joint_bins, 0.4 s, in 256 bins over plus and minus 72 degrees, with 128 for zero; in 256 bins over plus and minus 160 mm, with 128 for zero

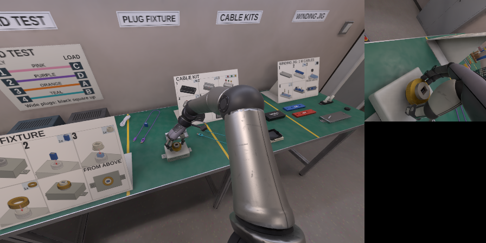R joints 131 23 -2 79 23 -66 -123, 507 -217 857, 0 0 -100, -6 100 0, 51, tips 12 7 105, 20 71 105, 5 71 106, -8 34 55. Torso joints 674. Base. Camera 127 -42 1357, 67 -37 -64, -48 -88 0

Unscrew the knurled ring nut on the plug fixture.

150 128 120 168 160 188 159 163 128 128 128 128 128 128 128 128 128 128 128 128 128 128 128 128
